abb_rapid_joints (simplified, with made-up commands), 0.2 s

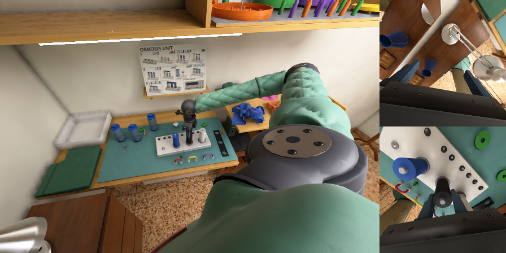R joints 60 78 -89 119 -110 69 19, 556 -461 144, -1 0 -100, 43 -90 0, 38. L joints 26 105 -20 134 104 -85 37, 470 495 514, 0 0 -100, 0 -100 0, 110. Torso joints 916. Base. Head -43 46. Camera 117 -54 836, 50 -47 -73, -68 -73 0
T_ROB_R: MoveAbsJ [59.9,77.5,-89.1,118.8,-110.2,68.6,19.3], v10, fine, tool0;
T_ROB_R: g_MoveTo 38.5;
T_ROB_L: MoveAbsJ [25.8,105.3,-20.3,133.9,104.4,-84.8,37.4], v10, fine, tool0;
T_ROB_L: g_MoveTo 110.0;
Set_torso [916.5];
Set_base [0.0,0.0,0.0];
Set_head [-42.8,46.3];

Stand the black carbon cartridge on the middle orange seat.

T_ROB_R: MoveAbsJ [59.7,77.5,-89.0,118.7,-110.3,68.6,21.2], v10, fine, tool0;
T_ROB_R: g_MoveTo 32.3;
Set_head [-42.7,46.3];
